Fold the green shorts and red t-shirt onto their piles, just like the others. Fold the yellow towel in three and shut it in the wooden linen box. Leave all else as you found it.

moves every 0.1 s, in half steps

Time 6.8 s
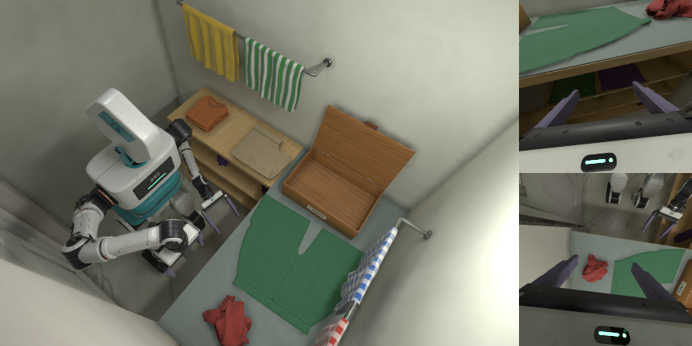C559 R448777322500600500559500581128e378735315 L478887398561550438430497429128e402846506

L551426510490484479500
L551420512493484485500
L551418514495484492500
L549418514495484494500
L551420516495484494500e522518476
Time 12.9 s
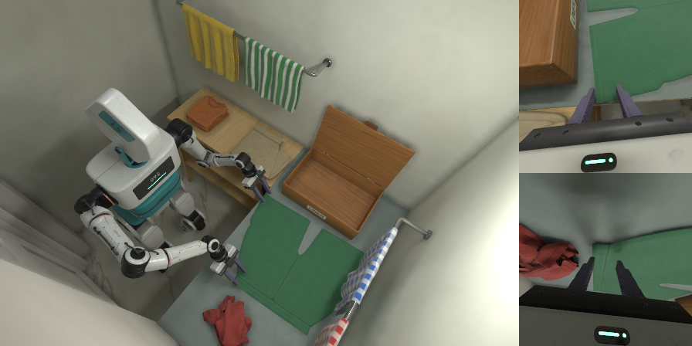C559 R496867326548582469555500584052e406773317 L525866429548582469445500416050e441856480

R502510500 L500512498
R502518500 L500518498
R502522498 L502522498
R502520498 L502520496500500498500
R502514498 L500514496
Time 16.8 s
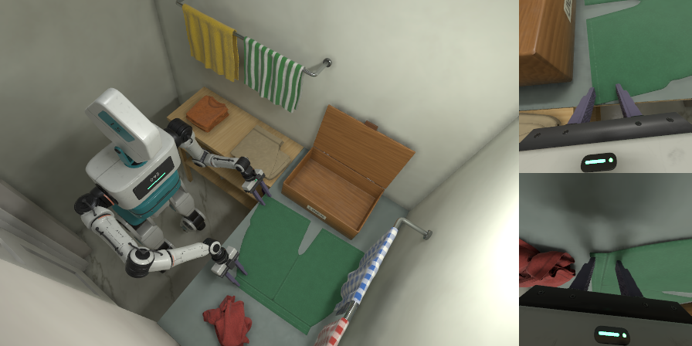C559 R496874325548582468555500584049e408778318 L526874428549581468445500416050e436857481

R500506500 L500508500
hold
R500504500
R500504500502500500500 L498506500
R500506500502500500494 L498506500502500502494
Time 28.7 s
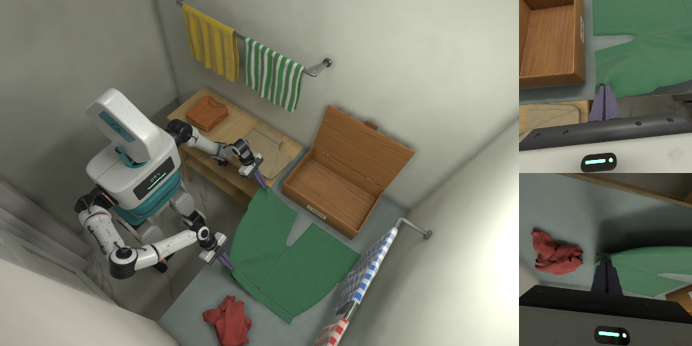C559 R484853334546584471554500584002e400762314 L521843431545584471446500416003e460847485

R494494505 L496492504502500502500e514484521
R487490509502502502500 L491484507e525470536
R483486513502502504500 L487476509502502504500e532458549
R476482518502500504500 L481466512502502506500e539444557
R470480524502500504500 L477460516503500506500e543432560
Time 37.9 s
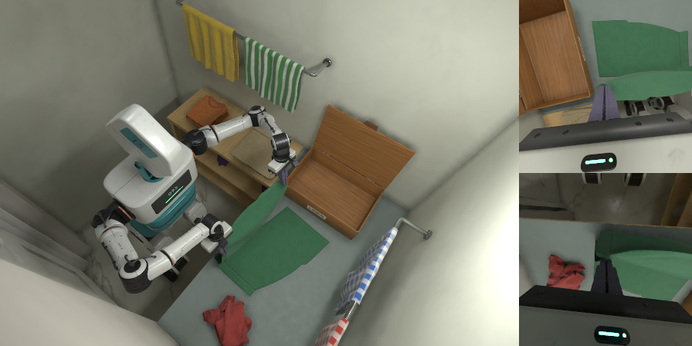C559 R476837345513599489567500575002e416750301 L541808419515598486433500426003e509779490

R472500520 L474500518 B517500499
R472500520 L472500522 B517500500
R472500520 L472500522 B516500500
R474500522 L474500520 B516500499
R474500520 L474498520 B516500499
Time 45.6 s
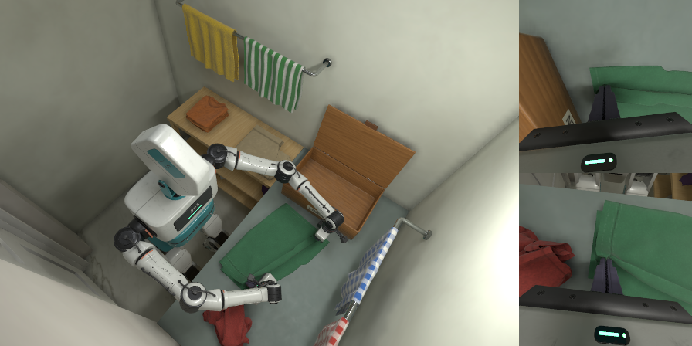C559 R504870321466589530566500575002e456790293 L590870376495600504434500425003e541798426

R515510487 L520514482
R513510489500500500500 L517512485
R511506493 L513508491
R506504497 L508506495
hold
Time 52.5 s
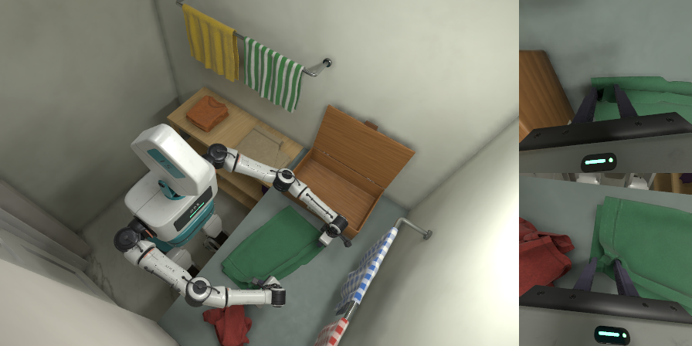C559 R508871318466589530566500575040e459792297 L595872372496600504434500425041e540797416

R506472495489502489500 L511470493495500494500
R509460493485502485500e479444464 L509460493493500493500
R506452495483500483500 L504452494493500491500
R504450496483500483500 L500446498493500491500
R502448498485500483500 L496446502493500493500
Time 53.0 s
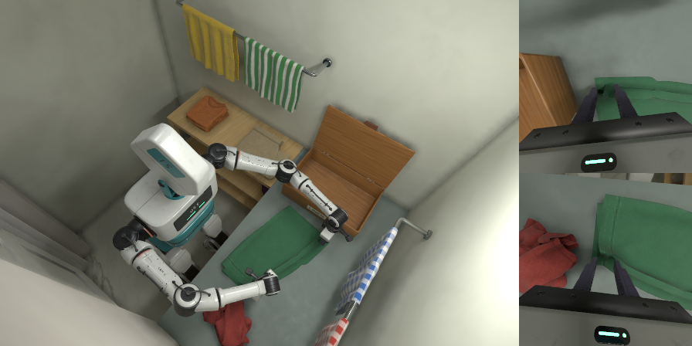C559 R510861317479596518566501575040e453778288 L596861371503600498434501425041e542794426

R502448498485500483500 L492446505494500496500
R500450500485500485500 L485448507494500496500e504480546
R498454502487500485500 L481452510495500494500e504480550
R498458502487500487500 L479456514495500494500
R498466502489500489500 L479464512
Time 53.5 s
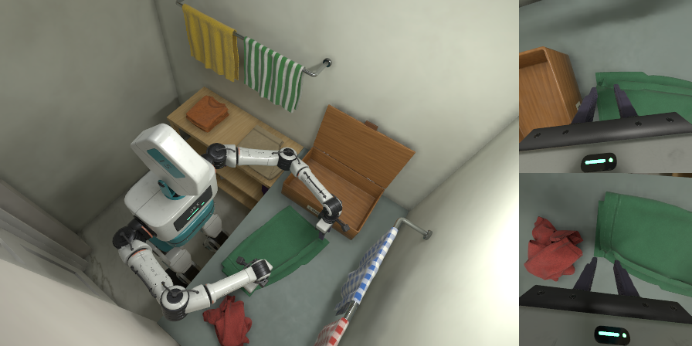C559 R510848317495600504566501575040e446765284 L592847373510599493434501425041e543789439

R498474502493500491500 L483474511496500500500
R498484500497500494500 L487484507
R498490500498500498500 L492490505498500500500
hold
hold
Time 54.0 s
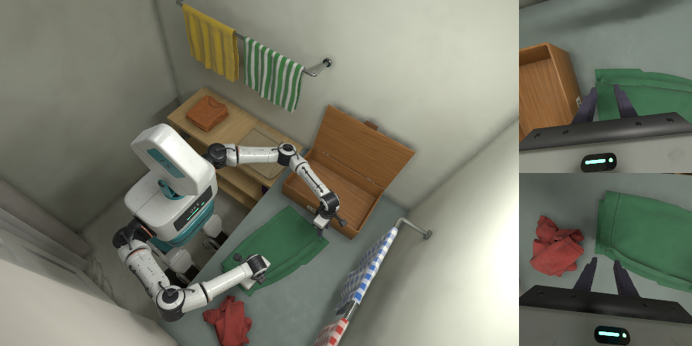C559 R509843317499600500566501575040e444761283 L589843375511599490434500425041e542788444

R500500500500500500500
hold
R500500500 L498500500
R504502504 L496502500
R507504511500502500506 L492504499502502500506
R514506521500504500500 L484506497
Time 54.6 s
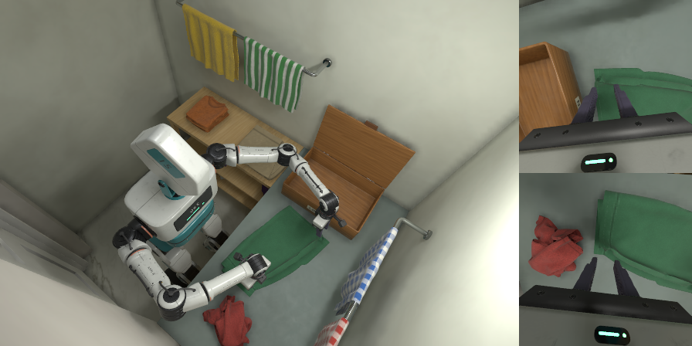C559 R510844318500600500567500574040e445761284 L588843375510599491434500425041e542788444

R522510530500506500515 L476510496502504502515
R529516538500508500500 L468516495504504502500
R534520545500510500509e537508539 L462522493504506502524
R536526547500512498500 L462526493504508504500
R534530547500514498512 L462532493503508506512
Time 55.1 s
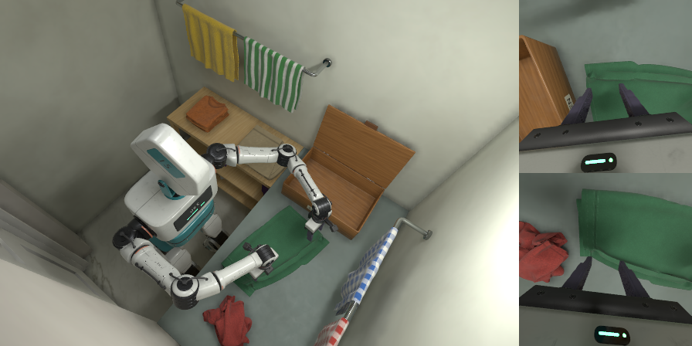C559 R518848329499600500573501568064e455764293 L579848373508599493430501429065e542791445

R532536545500514498500 L465538491505508506500
R533542541500514498513 L469542489506508504513
R527550536500516498500 L473548490506510504500
R522554530500518498510 L477554492506510504510
R517558517500516498500 L483560493505510506500
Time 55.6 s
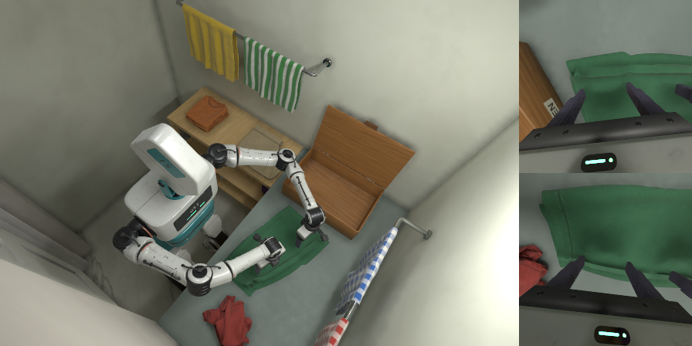C559 R526861340500600500583500556099e463772304 L571861370503600498424501435100e542796441

R509558507500512498500 L491560493504508504500
R506552498500508500500 L498552494502504502500
R504542494 L504542494e499510488
R502528494 L506528497
R502516496 L504514496
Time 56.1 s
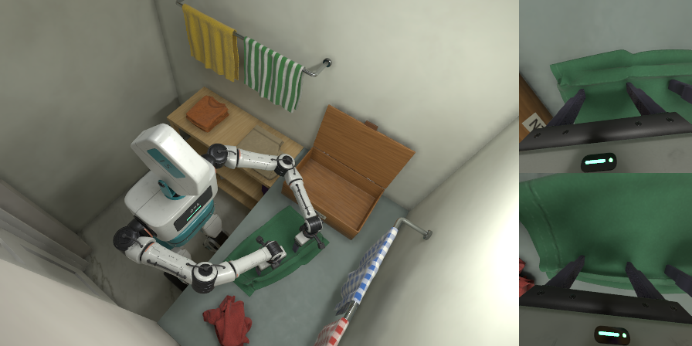C559 R527873340500600500586500551099e465781307 L570873369500600501422500438100e541800438

L500506498
R500502500 L500502500
hold
hold
R502500496 L502500498
R502500494 L504500494
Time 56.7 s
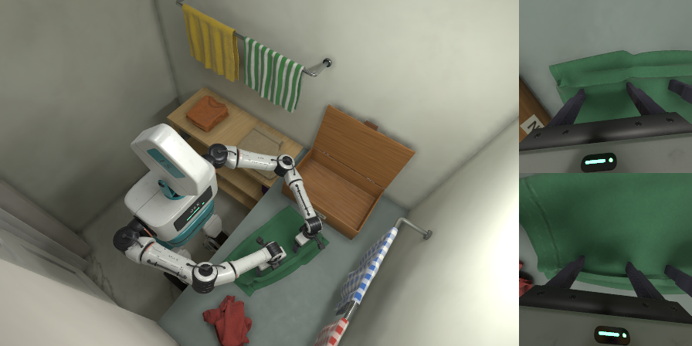C559 R528874339500600500586500551099e465781307 L571875369500600500422500438100e541801437

R505500488 L507500489
R509498483 L511498485
R510498481 L513498483
R509500483 L513498483
R511498483 L513498483
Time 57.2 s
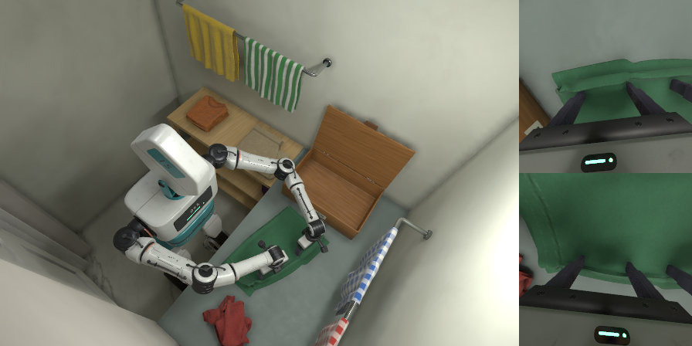C559 R530874335500600500586500551099e465782307 L574874365500600500422500438100e541801432

R511496483 L513496483
R512496481 L513496483
R512496481 L513496483
R510498481 L513498483
R510498481 L513498483
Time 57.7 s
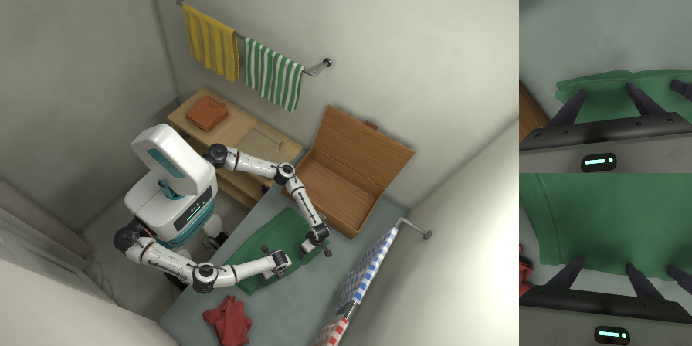C559 R533873330500600500586500551099e465783307 L577873361500600500422500438100e541800425

R512498481 L514498481
R512498481 L513498483
R511498483 L513498483
R509498485 L511498485
R507498489 L509498489
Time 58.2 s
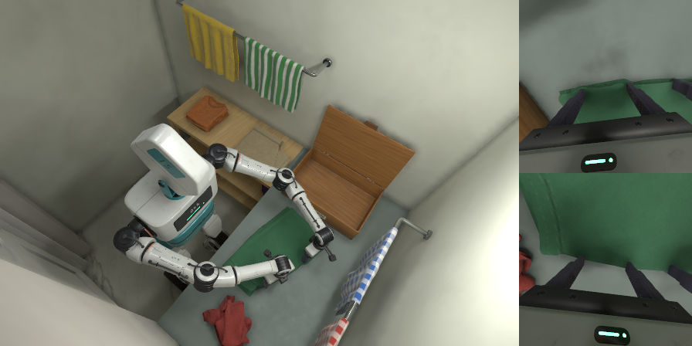C559 R536873325500600500586500551099e465785309 L581873356500600500422500438100e539799418

R505498492 L507498493
hold
hold
hold
R500496494500502498500 L500496500
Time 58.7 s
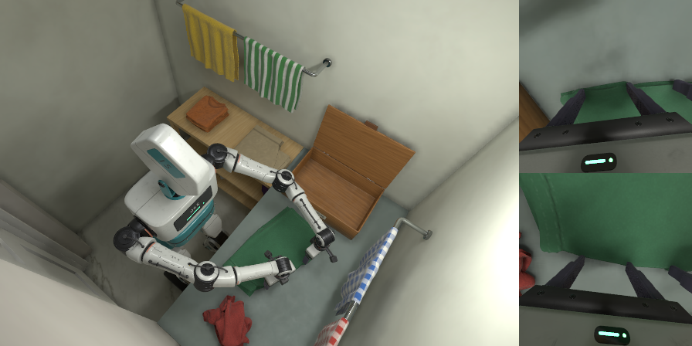C559 R536872324500600500586500551099e466785309 L582872355500600500422500438100e539799416

R499490490500506498496 L500492500498498500496
R497482482498512498497 L498482500496496498500
R496474476498520496493 L498474500496494496493
R495468467498526494500 L496466500494494496500
R493462459498530494493 L494462500492492495496
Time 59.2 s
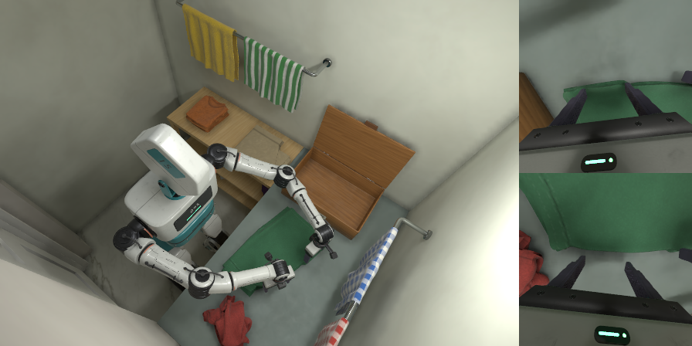C559 R536866317504600498594497535092e463780303 L581866354504600496425500434089e540797421

R493462457498532494500e482460470 L492462501493492493500e509484535
R495464461497534494496e482462476 L490464499493490493496
R499468464498534494500 L490468499493490493500
R501474466500534494500 L490474499493488493497
R502478470503534492500 L490478497495484492500
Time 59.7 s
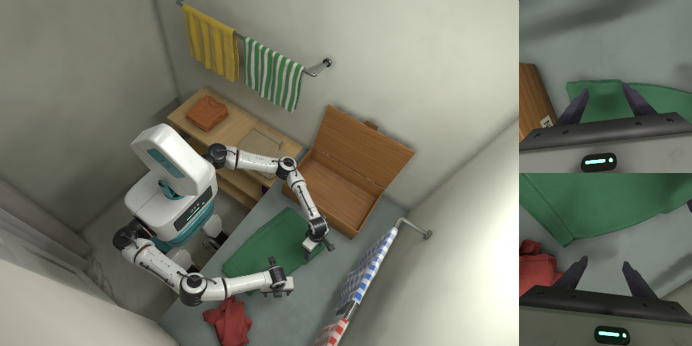C559 R535858308509599495599491506084e458772296 L579857354511599490431501427082e542794430

R502480474507534493495 L488480497495482490500
R502482474509532493500 L486480497495480490500
R504482476511532493500 L484480495495478490495
R504482476511532493500 L483480493497478490500
R504484476509532491495 L481482490497478490500
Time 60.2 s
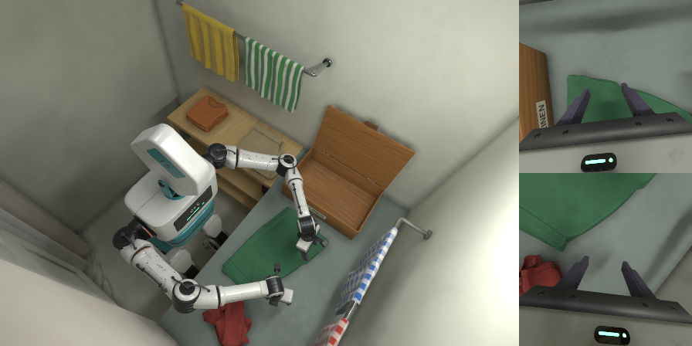C559 R536852301515599499595485474079e453769290 L575852353524597489447503415077e542793433

R504486476509532491500 L479484488497480488500
R504486476509534493500 L477484488495480488495
R506486478509534493500 L473484486495478490500
R508486479509532493495 L471484486495478490500
R506488478511532493500 L471484484497480490500
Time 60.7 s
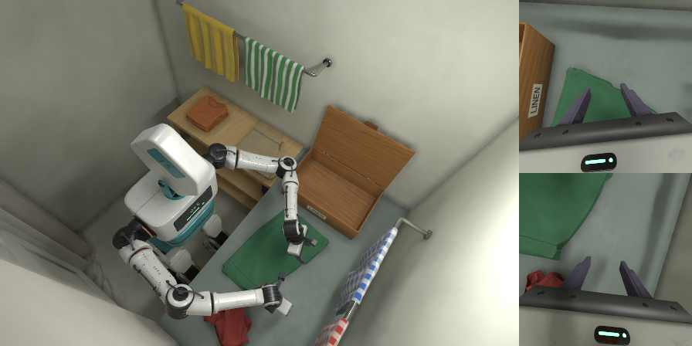C559 R538848294523597502579482441069e449768285 L567847349538592492468504405072e542793430

R506488478511532491500 L471486484497480488496e498492470
R508490481509532491500 L467488481497478488500
R508490481509534493495e490486495 L464488479495478490497
R509492485509534493500e492490495 L464490479495480490500
R511492485509532493500e492494495 L464492479497480488500
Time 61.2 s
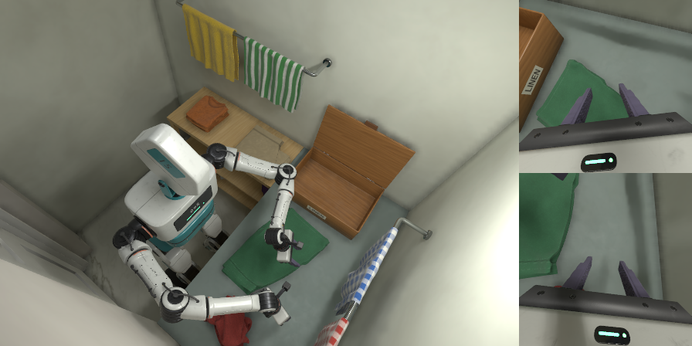C559 R540845289531595502555483418064e446766283 L558843344549587497488503401065e541793420

R509494487509530493500 L462494477497478488500
R509494485509530491496 L462494477495480490496e486492449
R509498489507526493500 L467496481497484492500e489482459
R509498493504522494500 L473498484497486494500e491476465
R506500497504514496500 L481500488498490496500e492478473
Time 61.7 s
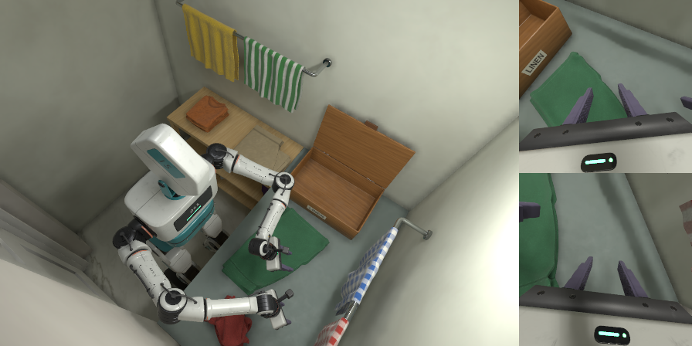C559 R542844286537593499532486406060e444764282 L549842338557582503505500400061e538790407

R502500498502508498500 L489498493500496498500e495482484
L494500498500498498500
hold
hold
hold
B500500503
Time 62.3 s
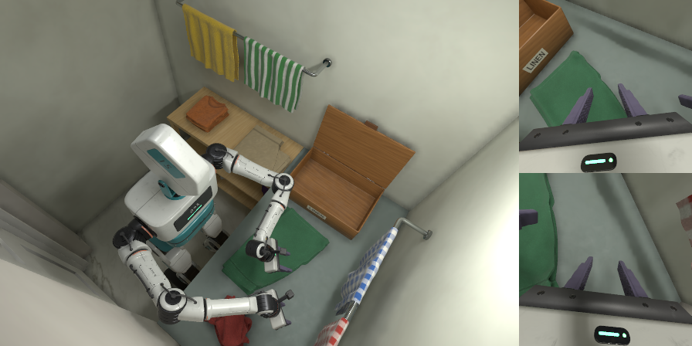C559 R543845286538593499530487405060e444764282 L548842338557582504507500400061e537788405

B500500512
B500500525
R502500502 L502500502 B500500537
R504500502 L502500504 B500500548
R502500502 B500500558
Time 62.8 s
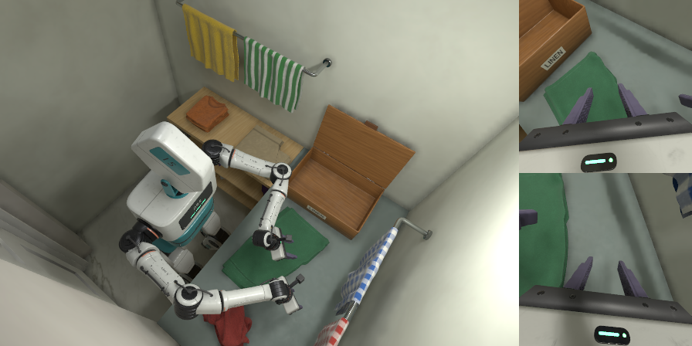C559 R556845303538593504542487410060e456764285 L554842355556582511520500402061e535788418

B500500566
R502500502 B500500571
L500500502 B500500574
B500500574
B500500573
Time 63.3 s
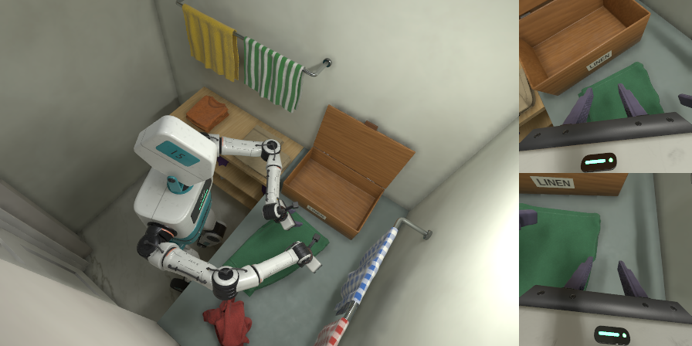C559 R576845344535593514565487425060e485764300 L560842394551582526546500411061e525788449

B500500569
B500500563
L500500498 B500500554
R498498498 B500500545
B500500533
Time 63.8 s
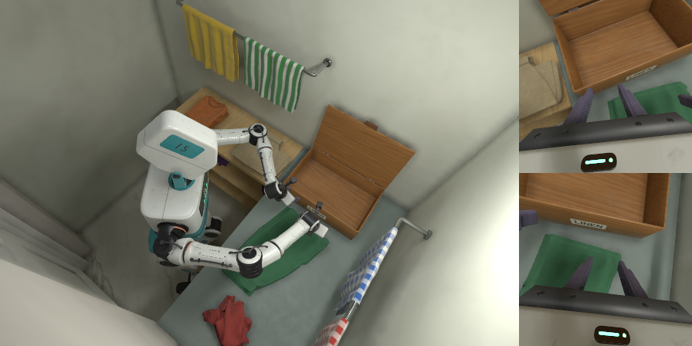C559 R582845376531593521579487440060e504764317 L557842422545582536562500422061e509788471

R500500498 B500500521
R500500498 L500500498
R500500496 L500500496
hold
hold
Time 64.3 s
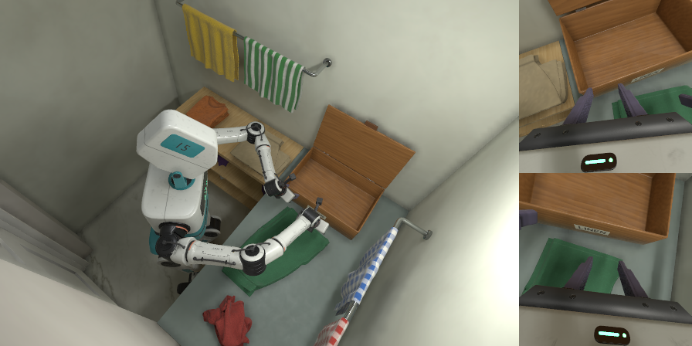C559 R583844381531593522581487442060e507764319 L556842426544582538565500424061e507788473

hold
R504502498502500500500 L500502496
R508506495504502498497 L499506490500498500497e503492490
R517510489508504497500 L500512480502498498500e506484478
R523516488512504495500 L500518472502496496500e509480465
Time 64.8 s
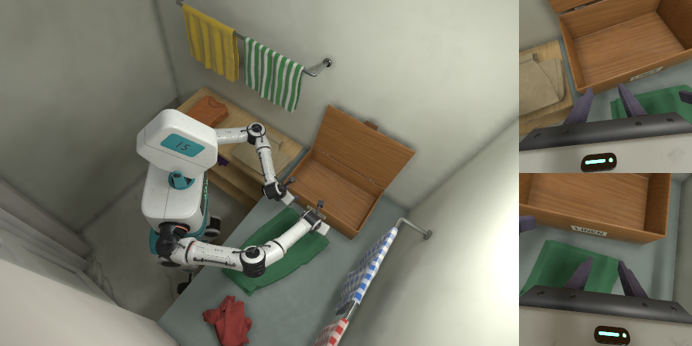C559 R586846380533591526580488440058e507766318 L556844423544581539566500425061e507786471

R531522485516504495500 L501526464502496496500
R536528483521506494494 L501532460502494498500
R535530485523508492500 L503538460502494496494
R529538486523508492497 L507542462504494494491
R525542492525508490500 L513546467504492494500
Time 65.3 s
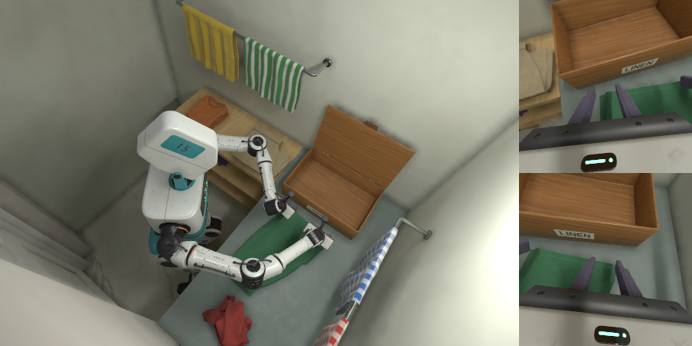C559 R594855377540582541575496434048e507778311 L557854413544578545571500430049e509790457

R516544495525508490500 L516548471502494496500
R508546497514506495500 L518550479502498498500e493522459
R502546498504502498500 L519548484
R500542502 L517542487
R500538502 L511536491
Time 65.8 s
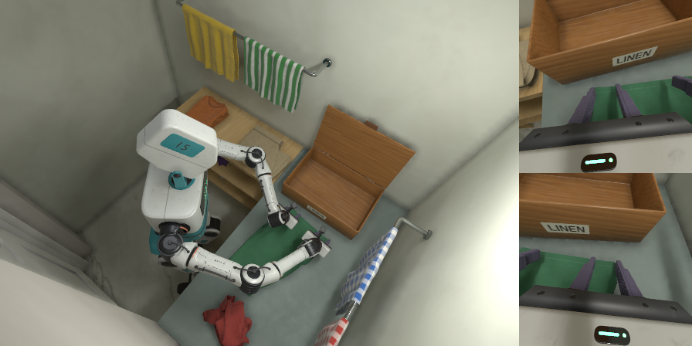C559 R596866376544577547573500432048e506789308 L562866408544577547573501432049e507797445

R502522500 L509524493
R500514500 L504514496
L502506498
hold
hold
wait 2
